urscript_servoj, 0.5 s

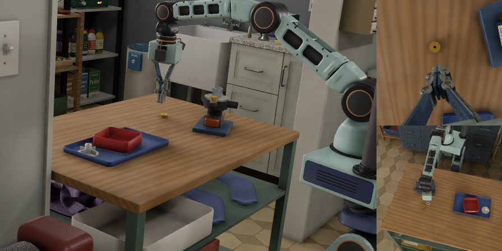R joints -9 55 2 46 -2 79 -102, 687 113 962, 0 0 -100, -93 -38 0, 0. Torso joints 324. Base. Camera -704 1561 1469, 63 -72 -28, -73 -67 10
servoj([-0.1549, 0.9674, 0.0406, 0.7962, -0.0369, 1.3751, -1.7732])
rq_move(255)
set_torso([0.324])
set_base([0.000, 0.000, 0.0000])

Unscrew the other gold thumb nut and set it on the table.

servoj([-0.1669, 0.8084, -0.0001, 1.0021, -0.0035, 1.3291, -1.5475])
rq_move(188)
